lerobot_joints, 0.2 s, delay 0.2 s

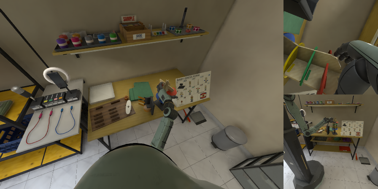R joints 40 6 113 40 -43 -109, 621 -348 1077, 62 -75 -24, 79 60 15, 115, tips 19 -27 140, 27 140 139, 5 141 140, -16 141 136. Torso joints 684. Base. Head -11 48. Camera 107 -15 1663, 66 -13 -74, -19 -98 0
{"j1.pos": 40.2, "j2.pos": 6.1, "j3.pos": 113.3, "j4.pos": 40.1, "j5.pos": -43.4, "j6.pos": -108.7, "grip.pos": 100, "thumb_x.pos": 19.4, "thumb_y.pos": -26.8, "thumb_z.pos": 139.6, "index_x.pos": 27.2, "index_y.pos": 140.3, "index_z.pos": 139.2, "middle_x.pos": 5.2, "middle_y.pos": 140.6, "middle_z.pos": 140.2, "ring_x.pos": -16.0, "ring_y.pos": 141.1, "ring_z.pos": 136.1, "t1.pos": 684.2, "forward.pos": 0.0, "left.pos": 0.0, "turn_left.pos": 0.0, "pan.pos": -10.9, "tilt.pos": 47.9}

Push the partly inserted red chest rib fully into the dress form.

{"j1.pos": 41.1, "j2.pos": 7.0, "j3.pos": 111.2, "j4.pos": 43.6, "j5.pos": -43.3, "j6.pos": -111.8, "grip.pos": 100, "thumb_x.pos": 19.4, "thumb_y.pos": -30.1, "thumb_z.pos": 137.0, "index_x.pos": 27.2, "index_y.pos": 136.0, "index_z.pos": 142.6, "middle_x.pos": 5.2, "middle_y.pos": 135.5, "middle_z.pos": 143.6, "ring_x.pos": -16.0, "ring_y.pos": 135.6, "ring_z.pos": 140.2, "t1.pos": 684.2, "forward.pos": 0.0, "left.pos": 0.0, "turn_left.pos": 0.0, "pan.pos": -10.9, "tilt.pos": 47.9}
